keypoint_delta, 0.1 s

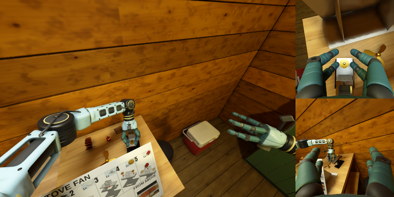R 353 344 275, -76 7 65, 62 37 69, 112, tips 19 -66 131, 19 66 131, -19 66 131, -19 -66 131. L -94 577 321, 10 84 -53, -98 0 -18, 26, tips 19 21 131, 19 -22 131, -19 -22 131, -19 22 131. Base. Camera 714, 0 62 78, 100 0 0

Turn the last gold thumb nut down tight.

R500500500500500500500500500 L497476509511501505487500499t500492497i500514495m500514495r500486495 B500500500
